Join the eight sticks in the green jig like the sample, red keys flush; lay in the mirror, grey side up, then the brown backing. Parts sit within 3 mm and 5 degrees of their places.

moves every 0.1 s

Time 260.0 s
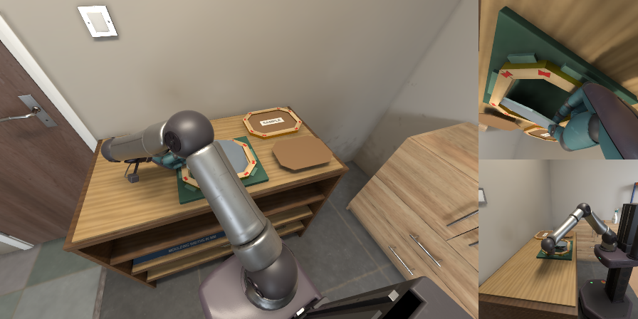C547 R452624368595495530499598520000t517540623i517551623m507545563r490543556l478542551e475558321

hold
R501500499498500502500t503528486i505477487
R501501499496500505500t503525488i504480490
R501502499493499508500t502522490i503483491
R501502499491498511500t502520491i503484493
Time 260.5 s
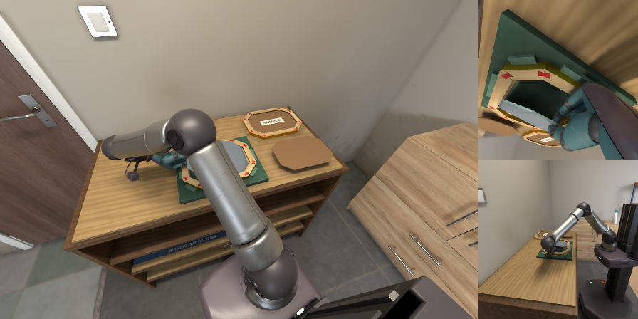C547 R452625368595501530494599516000t517539623i517551623m507545563r490543556l478542551e476557321

R500503499490498513500t502519492i502485493
R501503499489498515500t502518493i502486494
R501503499489498517500
R502502499489499518500t499517493i495486493
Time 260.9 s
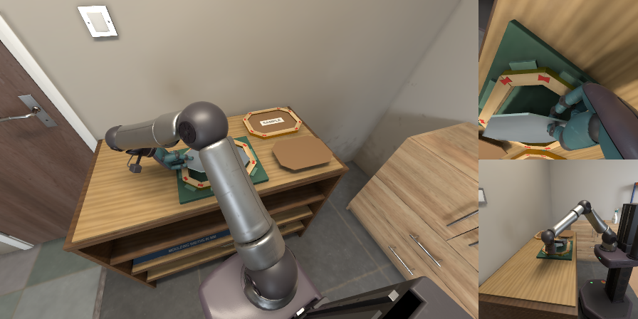C547 R452627368592521532477597502000t519540623i525551624m507545563r490543556l478542551e483553322

R503502500490499518500t500516493i494485492
R503502500490499518500t501515493i497485492
R504501501491499519500t503515494i500486493
R504501501491499519500i496485492
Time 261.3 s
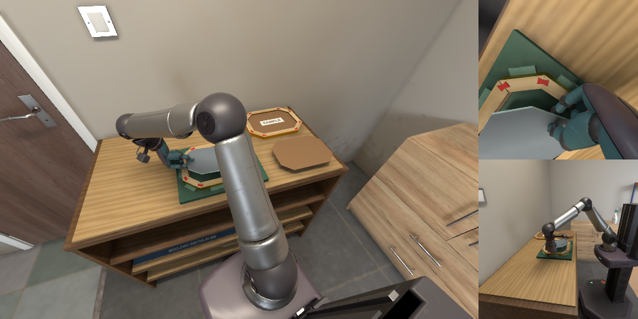C547 R452629368585545529456589490000t518541623i523553624m507545563r490543556l478542551e493549322

R504501501491499519500t501514494
R504501501491500519500t504513495i502485494e531493502
R504501500492500517500
R505501501494500515500
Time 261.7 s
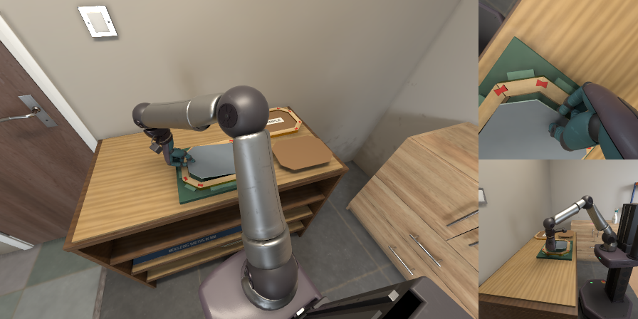C547 R452630368572565523438576481000t517541623i518555625m507545563r490543556l478542551e503546322

R504501500495500511500
R503500500497500508500
R503500500498500505500
hold
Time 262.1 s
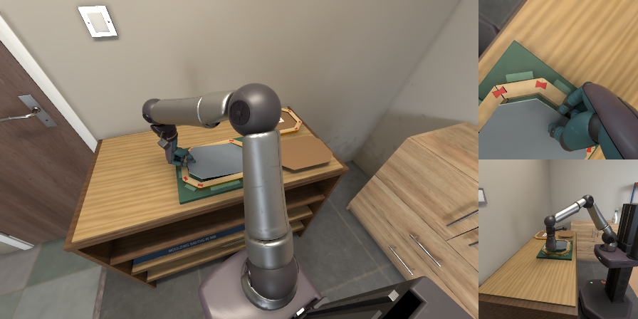C547 R452631368565573521430568478000t517541623i518557625m507545563r490543556l478542551e507545322

hold
R502501500
R502501500499500501500
Rt500496500i500499500l501500500
Rt499489501
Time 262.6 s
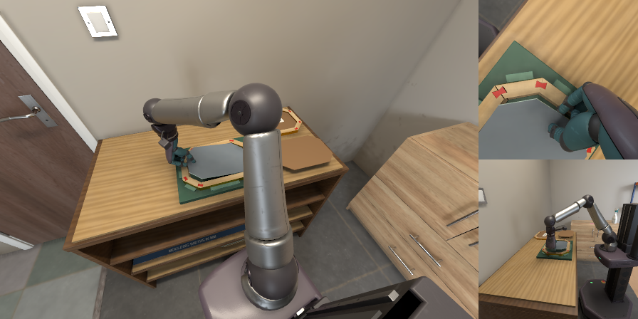C547 R452631368565573521430568478000t517539623i518558626m507545563r490543556l478542551e507545322

Rt498483503i500499500
Rt496479503
Rt496479502
R502499500500500501500t496479500
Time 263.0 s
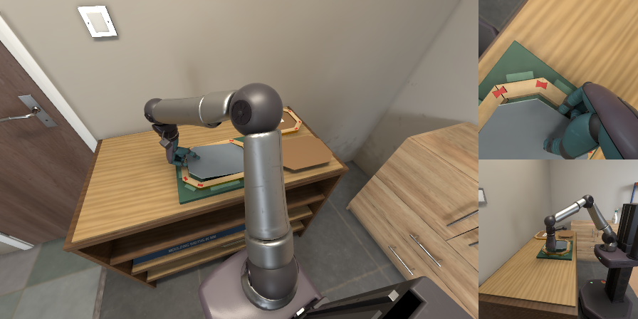C547 R453631368564574520430567478021t513515626i518558626m507545563r490543556l478542551e508545322

Rt497484500i500499500
Rt498488499
Rt499490499
Rt499491498i500499500
